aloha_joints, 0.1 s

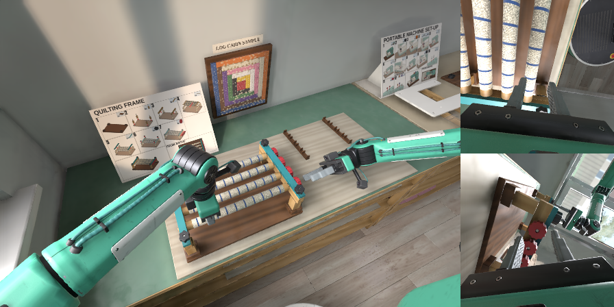R joints 36 93 -69 115 8 47 -71, 442 -337 120, 34 93 -13, -51 30 81, 48. L joints 106 18 -103 97 104 -80 -33, 552 -1 168, 0 0 -100, -94 34 0, 37. Torso joints 576. Base. Camera 296 112 709, 52 -42 -75, -67 -74 -5
[1.844, 0.309, -1.799, 1.698, 1.810, -1.399, -0.579, 0.34, 0.623, 1.621, -1.200, 2.009, 0.136, 0.816, -1.246, 0.44, 0.576, 0.000, 0.000, 0.000]

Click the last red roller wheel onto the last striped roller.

[1.891, 0.418, -1.790, 1.829, 1.833, -1.419, -0.559, 0.34, 0.615, 1.738, -1.046, 2.088, -0.265, 0.735, -0.802, 0.44, 0.577, 0.000, 0.000, 0.000]
